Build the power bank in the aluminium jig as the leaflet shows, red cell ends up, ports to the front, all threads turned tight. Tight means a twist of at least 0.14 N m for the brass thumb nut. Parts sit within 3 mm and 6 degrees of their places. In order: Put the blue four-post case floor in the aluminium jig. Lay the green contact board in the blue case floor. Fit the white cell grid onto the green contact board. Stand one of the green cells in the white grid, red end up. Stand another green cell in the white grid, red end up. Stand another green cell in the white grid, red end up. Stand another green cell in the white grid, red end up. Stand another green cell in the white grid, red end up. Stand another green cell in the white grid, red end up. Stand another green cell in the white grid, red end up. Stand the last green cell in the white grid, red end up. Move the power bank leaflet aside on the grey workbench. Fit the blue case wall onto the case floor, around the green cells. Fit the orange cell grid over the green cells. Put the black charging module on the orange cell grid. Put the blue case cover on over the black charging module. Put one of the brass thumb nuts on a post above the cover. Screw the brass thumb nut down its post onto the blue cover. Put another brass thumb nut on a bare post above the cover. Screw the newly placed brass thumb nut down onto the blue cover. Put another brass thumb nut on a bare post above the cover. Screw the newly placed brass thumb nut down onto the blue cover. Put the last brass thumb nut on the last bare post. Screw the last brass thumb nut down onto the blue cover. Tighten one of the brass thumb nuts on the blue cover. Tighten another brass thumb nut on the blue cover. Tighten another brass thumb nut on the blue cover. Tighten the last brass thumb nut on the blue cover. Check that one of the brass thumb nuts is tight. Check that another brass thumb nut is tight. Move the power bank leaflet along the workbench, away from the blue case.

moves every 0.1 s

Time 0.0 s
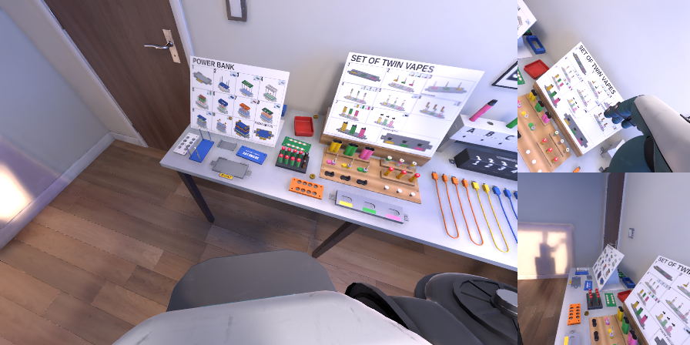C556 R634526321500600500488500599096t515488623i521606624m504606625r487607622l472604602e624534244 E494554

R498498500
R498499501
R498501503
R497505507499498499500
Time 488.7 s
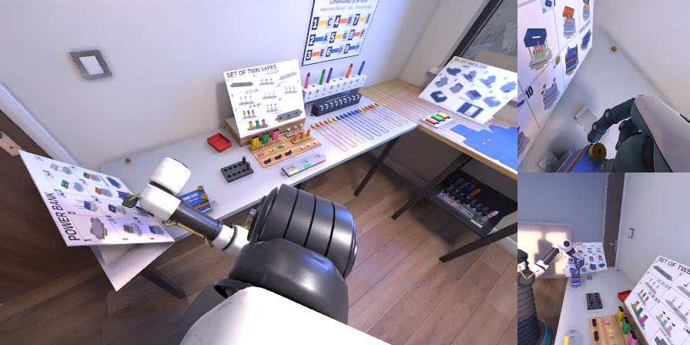C548 R428637342500600501429500571001t503535625i529556625m506544569r490542561l478541556e505632296 E431547

Rt514510499i494489497
hold
Rt512510498
Ri494490495
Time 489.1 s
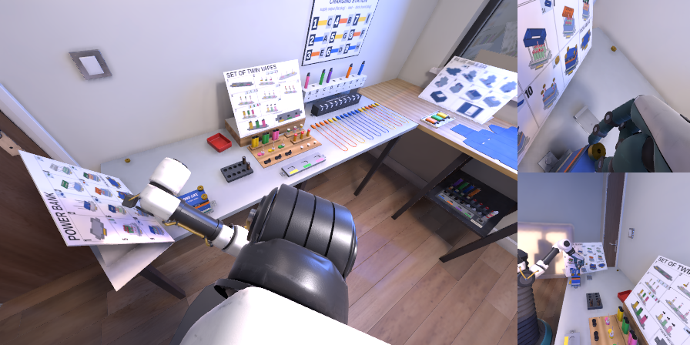C548 R428636342500600501429500571001t506534625i528556626m506544569r490542561l478541556e505632296 E431547

Rt511511498
Rt511511497
hold
Ri496489495
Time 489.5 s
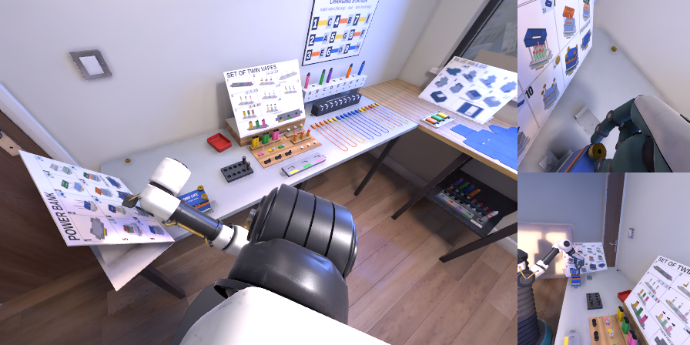C548 R428636342500600501429500571004t508532625i525558625m506544569r490542561l478541556e505632296 E431547

Rt511513497
Rt507515496i496487495
Rt503509498i499494498
Rt498500499i502502499
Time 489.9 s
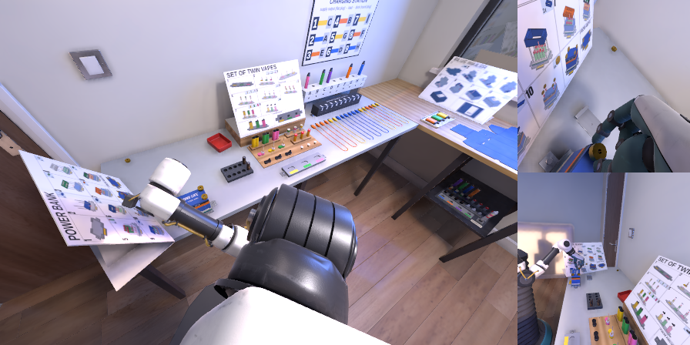C548 R428636342500600501429500571005t508532625i524559625m506544569r490542561l478541556e505632296 E431547

Rt497497500i503504500
Rt500496500i501505500
Rt504496500i496505501
Rt508496500i493504500
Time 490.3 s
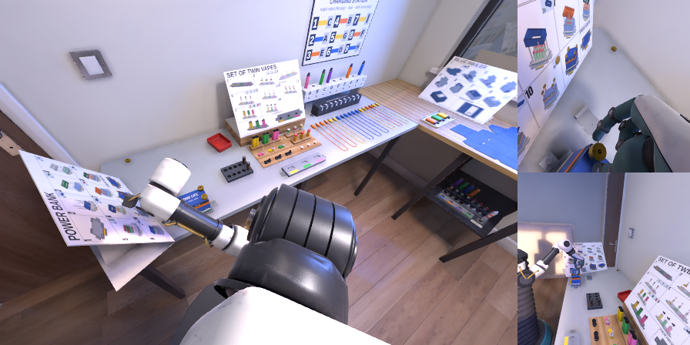C548 R428637342500600501429500571012t509528625i523565626m506544569r490542561l478541556e505632296 E431547

Rt509498500i492502500
Rt499501500i501500500
Rt501500499i497501500m500499504r500500502l500500501
Rt501500499i497501500m500499505l500500502
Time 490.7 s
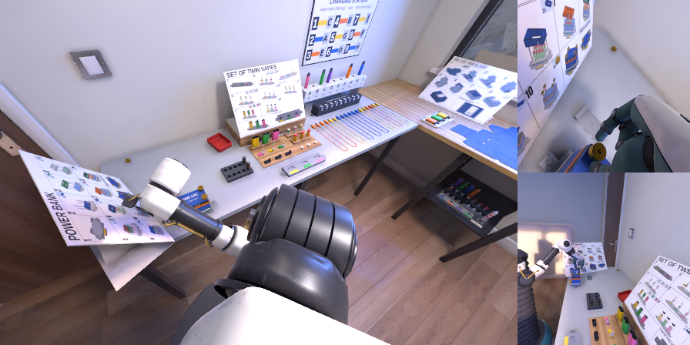C548 R428636342500600501429500571013t512527625i520566626m506544570r490542562l478541556e505632296 E431547

Rt503507500i495499500r500498504l501498503
Rt502505500i498496500
Rt501502500l501499502
Rt500499499i500494500
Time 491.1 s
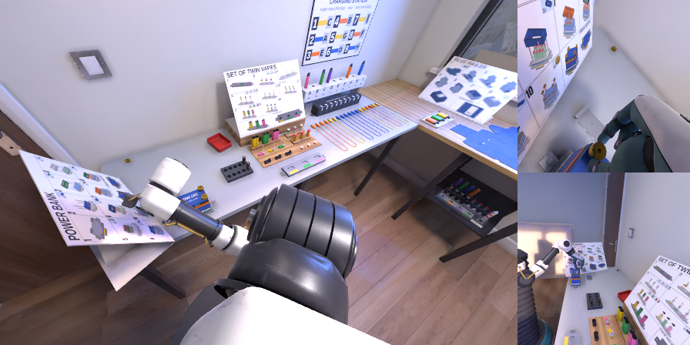C548 R428636342500600501429500571009t515529625i515564626m506543574r490540565l479539559e505632296 E431547

Rt501503499i500498499
Rt501510498i501493498m500500499r500500499l500500499
Rt502516496i502489496m500500497r500500497l500500497
Rl501500497
Ri502489496m500500497r500500497
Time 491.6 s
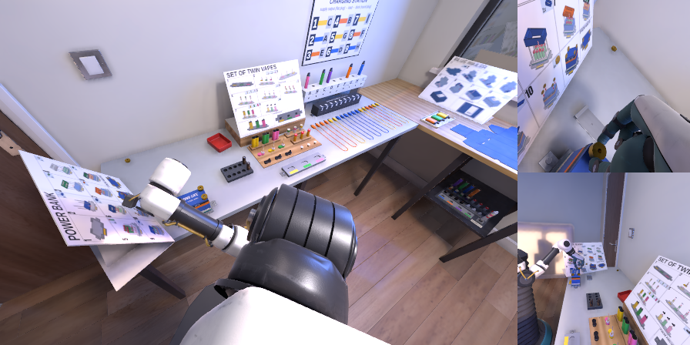C548 R428637342500600501429500571007t514531624i516562625m506543572r490540563l479539557e505632296 E431547

Ri502488496m500500497r500500497l501501497
Rt502514496m500500497
Rt502510497i501493498m500500497r500500497
Rt502508498i500495499m500500497r500500497l500500498
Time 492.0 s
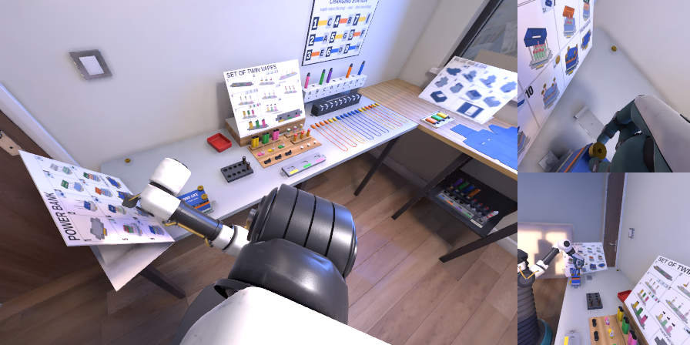C548 R428637342500600501429500571007t514531624i516562625m506544568r491540560l479540555e505632296 E431547

Rm500500497r499501498
Rl500501498
Rt501507498m500501498r499502499l500501499
hold
hold
Rt502509498i501493498
hold
hold
Rm500500499r500501499l500500499
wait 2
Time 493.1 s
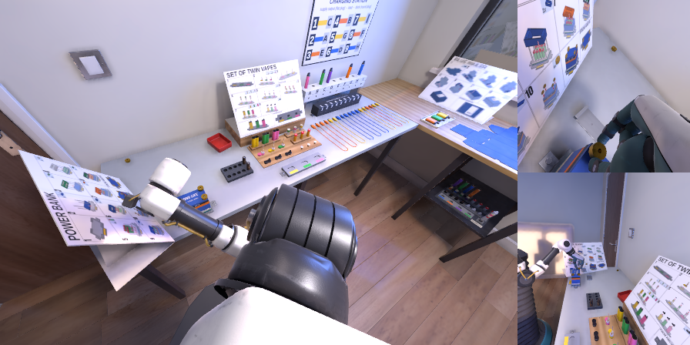C548 R428637342500600501429500571008t515530624i516562625m507545564r490543557l478541551e505632296 E431547

hold
hold
R499499499
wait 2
Rt502515496i502485496
Rt501503499i501497499m500500502r500500501l500500501
Rt500495500i500505500r500499502l500499502
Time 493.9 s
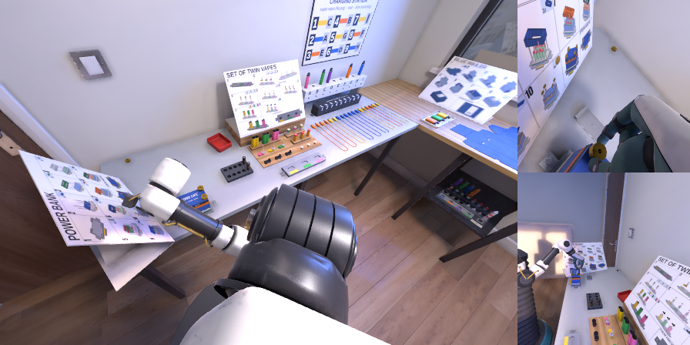C548 R428637342500600501429500571009t514530624i516562625m507545564r490542557l478541552e504632296 E431547

Rt497496500i503505500m500500503r500499503
Rt492498500i508502500m500500503l501499502
R500499499t487504500i512497500r500500502l501500502
Rt487507500i512493500m500500502r500500502
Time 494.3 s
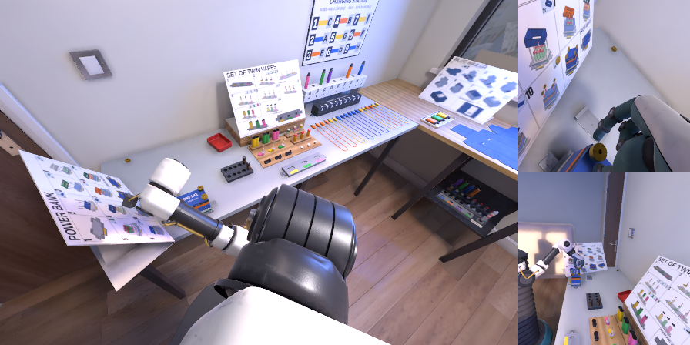C548 R428637342500600501429500571011t504528625i526564625m507545568r490542560l478540555e505632296 E431547

Rt493508500i506493500
Rt503511499i499490498m500500501l500500501
Rt510514499i493486496m500500501r500500501
Rt512514498i492486495
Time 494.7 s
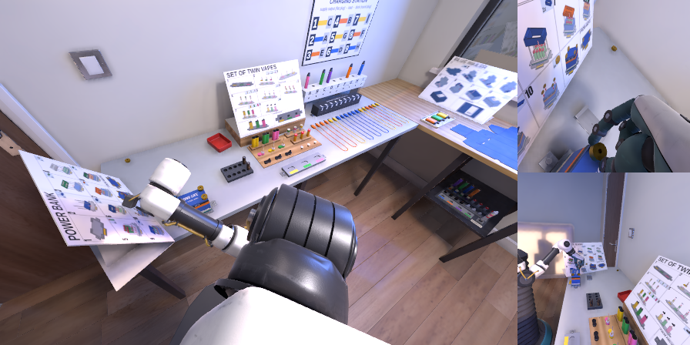C548 R428637342500600501429500571000t502537624i528555625m507544569r490542562l478540556e505632296 E431547

Rt513508499i495491497m500500501
Ri495491496r500500501
Rt513508498i495491496l500500501
Rt513510497i494490495
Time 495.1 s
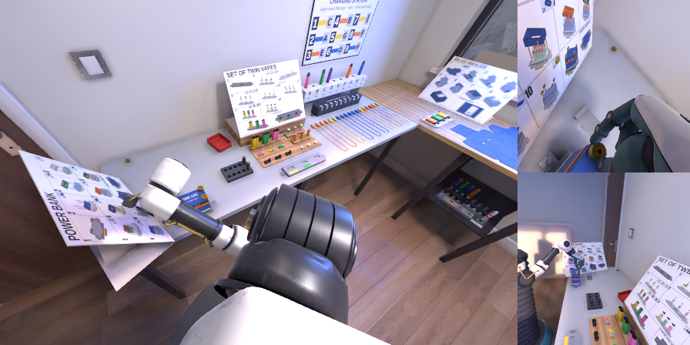C548 R428637342500600501429499571002t506534625i525557625m507544570r490542563l478540556e505632296 E431547

Rt512512496i494490495m500500501
Rt512513495i495489495
Rt511515495i496488495
Rt511516494
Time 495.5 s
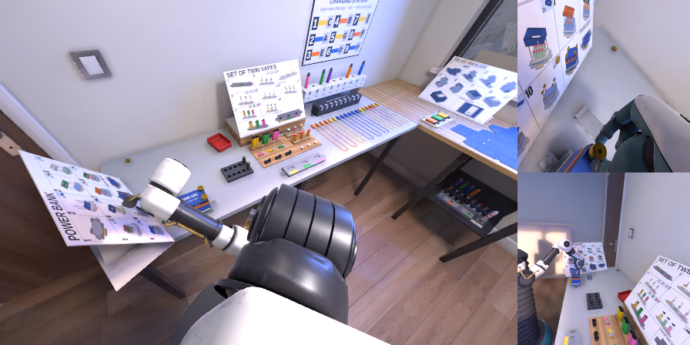C548 R428637342500600501429500571007t512531625i517560625m507544571r490542563l478540557e505632296 E431547

hold
Rt503498499i499504500
Rt501495500i498506500
Rt499495500i499506500
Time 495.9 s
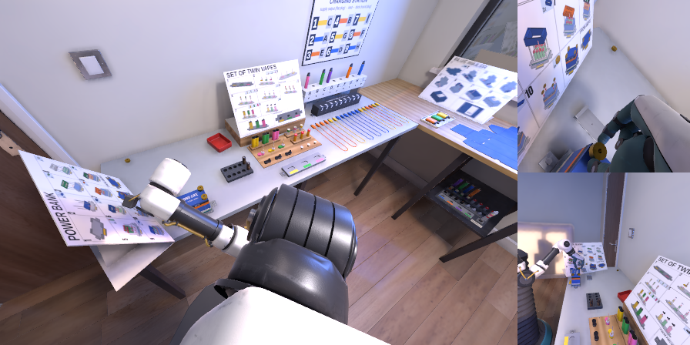C548 R428637342500600501429500571012t516528624i515564625m507545571r490542563l478540557e505632296 E431547

Rt494498500i505503500
Rt488502500i511498500
Rt485506500i514494500
Rt489508500i510492500
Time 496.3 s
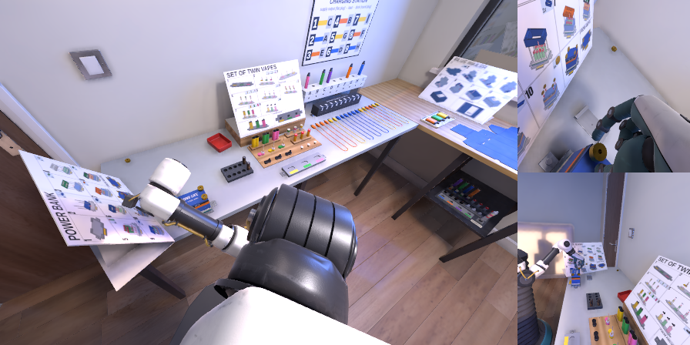C548 R428637342500600501429500571009t502529625i528563625m507545571r490542563l478540557e505632296 E431547

Rt498510500i503491499
Rt507513499i495488497
Rt512514498i492486495
Rt513508499i494490497
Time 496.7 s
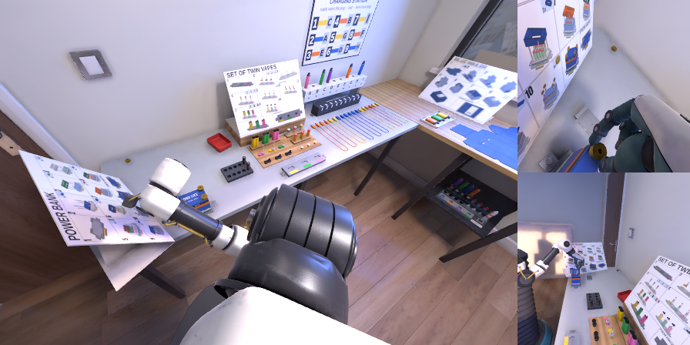C548 R428637342500600501429500571000t503537625i527556625m507545571r490542563l478540557e505632296 E431547

Rt513508499i495491497
Rt513508498
Rt513510497i495490495
Rt513511496i495490495
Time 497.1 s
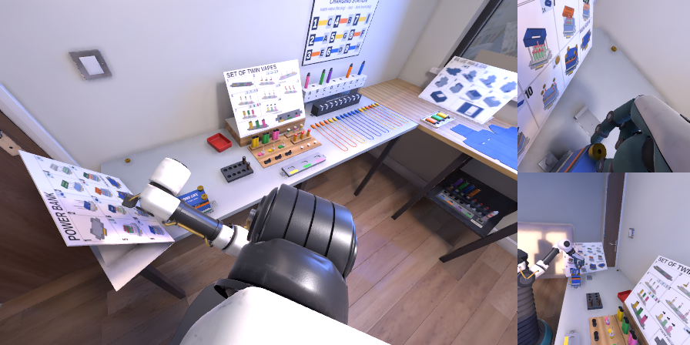C548 R428637342500600501429500571003t506533625i524557625m507545571r490542563l478540557e505632296 E431547

Rt513512496i494489495
Rt513514495
Ri497487495
Rt510516495i499487495
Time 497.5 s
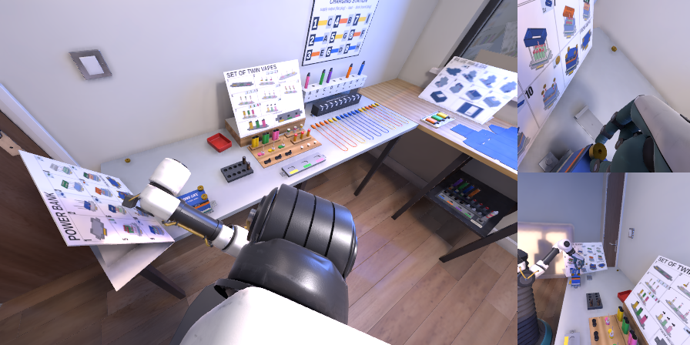C548 R428637342500600501429500571007t512530625i518560625m507545571r490542563l478540557e505632296 E431547

Rt503499500i497503500
Rt502496500i498506500
Rt501496500i499506500
Rt497497500i503504500
